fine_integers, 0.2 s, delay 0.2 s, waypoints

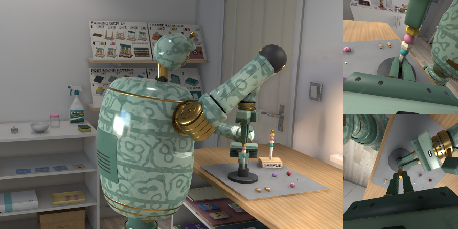R 404 -91 169, 0 0 -100, 85 52 0, 13. L 407 -90 69, -60 -73 -33, -77 64 -2, 11. Base. Camera -724 -1394 590, 51 84 -19, 86 -51 3
40369,-9133,16870,15373,27341,-10,1255,40657,-9037,6918,8251,-17774,6032,1079,0,0,0

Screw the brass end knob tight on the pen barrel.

40230,-8868,16832,18876,25157,42,0,40738,-9185,6936,8526,-17737,5779,0,-38,70,-3
